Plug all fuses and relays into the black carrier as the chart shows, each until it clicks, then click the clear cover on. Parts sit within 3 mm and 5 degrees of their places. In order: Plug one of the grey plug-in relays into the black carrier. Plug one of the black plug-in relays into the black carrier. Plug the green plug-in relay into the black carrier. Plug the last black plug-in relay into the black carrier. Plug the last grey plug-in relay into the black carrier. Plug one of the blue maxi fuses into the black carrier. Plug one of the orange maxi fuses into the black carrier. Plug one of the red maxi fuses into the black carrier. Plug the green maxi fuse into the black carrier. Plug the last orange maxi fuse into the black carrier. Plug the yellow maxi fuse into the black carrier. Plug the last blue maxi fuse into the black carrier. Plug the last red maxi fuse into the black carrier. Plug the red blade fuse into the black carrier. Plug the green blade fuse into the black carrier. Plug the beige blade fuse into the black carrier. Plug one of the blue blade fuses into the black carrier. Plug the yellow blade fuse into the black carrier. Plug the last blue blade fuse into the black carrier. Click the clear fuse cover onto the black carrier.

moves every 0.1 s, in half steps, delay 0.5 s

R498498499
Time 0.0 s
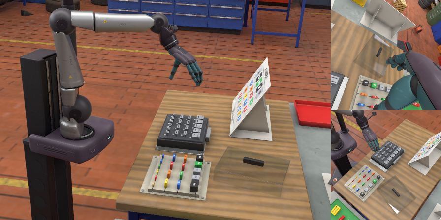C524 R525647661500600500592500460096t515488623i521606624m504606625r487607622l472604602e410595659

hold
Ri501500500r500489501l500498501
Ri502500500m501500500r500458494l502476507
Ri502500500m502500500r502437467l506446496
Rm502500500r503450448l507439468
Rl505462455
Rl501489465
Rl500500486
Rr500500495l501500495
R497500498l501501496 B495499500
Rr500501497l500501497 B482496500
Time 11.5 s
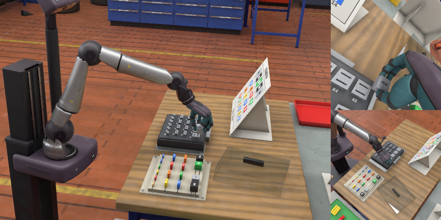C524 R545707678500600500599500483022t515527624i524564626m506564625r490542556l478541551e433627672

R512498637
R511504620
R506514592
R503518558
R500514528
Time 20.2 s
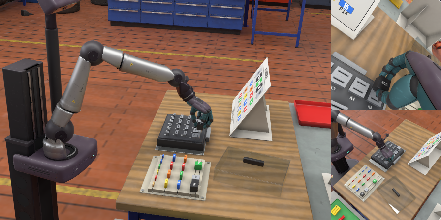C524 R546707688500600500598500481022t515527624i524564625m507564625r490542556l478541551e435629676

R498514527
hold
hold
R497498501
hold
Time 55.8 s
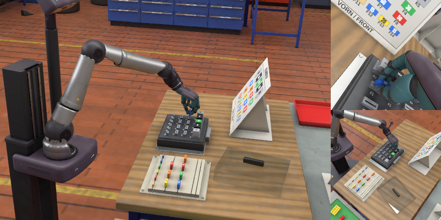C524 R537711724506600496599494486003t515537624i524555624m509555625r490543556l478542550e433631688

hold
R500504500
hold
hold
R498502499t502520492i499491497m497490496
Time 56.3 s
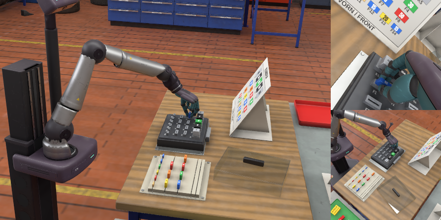C524 R537714724506600496599494486003t515538624i523556625m509555625r490543556l478542550e433631689

R498496499t501507498i500497499m499497499
R498480499t500499500i500501500m501501500
R498458496t500497500i499503500m501503500
R496436479t500495500i500505500m501505499
R492426454t500492499i500509500m500510499r500500503l500498504
R489444417503502499500t500493500i501506500m500507500r500499504l500499503
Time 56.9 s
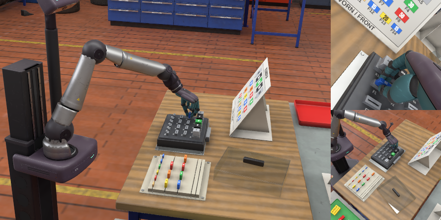C524 R537714724505600496599494486004t515537624i523557625m508556625r490543556l478542550e433631688

R485470387t500496500m498504501r500498507l501498506
R484492365t500499500r500499504l501499503
R481506354500502500500m498500500r499501503l500500502
R480512352r500500502l500500502
R480514352502504501500r500500502l501499502
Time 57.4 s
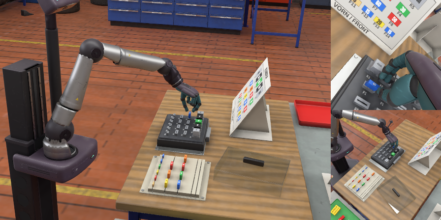C524 R536704719505600497599494486021t515529624i523565625m509565625r490542558l478540553e430628683

R480514352l501499503
R481514350r500499501
R481516350500502500500r500499501
R481516350500502500500r500499501
R480520352500504500500
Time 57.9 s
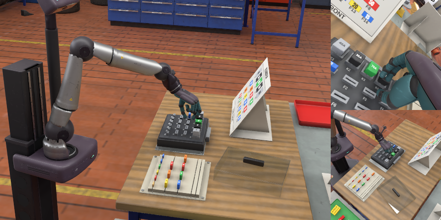C524 R533705692505600497599495485023t515528624i524565625m507566625r490541564l479539558e423624673

R480528356
R482550369
R485572387502502501500
R489578419
R492572451
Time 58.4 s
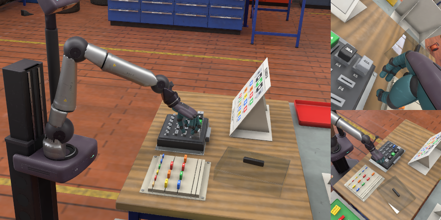C524 R530708663504600498598495483023t515528624i524565625m507566625r490540566l479539560e419622665

R494550478
hold
hold
hold
hold
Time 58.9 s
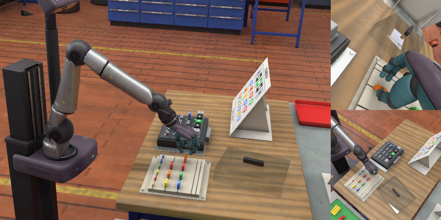C524 R528720642504600499598496482023t515528624i524565625m507566625r490540566l479539560e424624658

Rt500504500i500496500m500495500
R497498498
Ri500496500m500495500
Rt500503500i500496500m500495500
Rt500503500i500496500m500495500
Ri500495500m500495500
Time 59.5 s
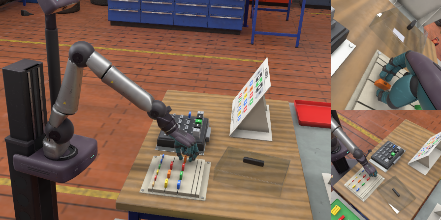C524 R528724641504600499598496482023t515528624i524565625m507566625r490540566l479539560e426624657

Rt500503500i500495500m500495500
Rt500503500i500495500m500497500
Rt500499500m499500500
R498500499t501509497i499496498m499495497r500500499l500501499
Rt502519493i498492496m499490495r500500497l500500498
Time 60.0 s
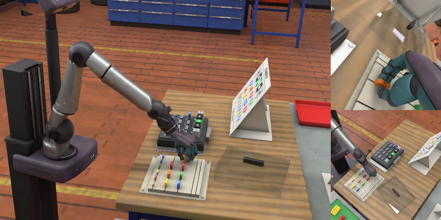C524 R528724641504600499598496482009t515534624i524558625m507557625r490540566l479539560e426624657

Rt503527489i497489495m499487493l501500497
R498496499r500500497l501500497
R498480499i497488495r500500497
R497460501r500500497l500500498
R498434515r500500497l500500498
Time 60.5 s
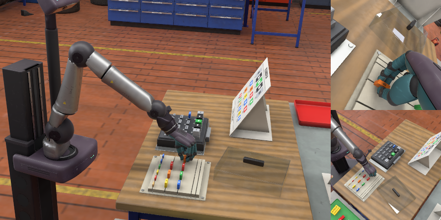C524 R528724641504600499598496482005t515534624i524554625m506555625r490540565l479539559e426624657

R500416535
R503420567r500501497l500501498
R507434595
R508458616
R510476629t502524490r499501499l500501498
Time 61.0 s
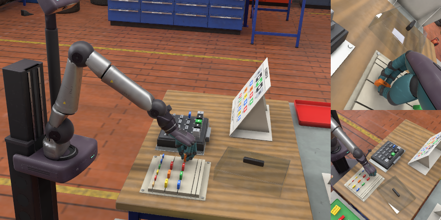C524 R528721641504600499598496482003t515536624i523555625m505554625r490540560l479539555e423624658

R510488633
R510492636
R510494636r500501499l500501499
R511496639
R511494639
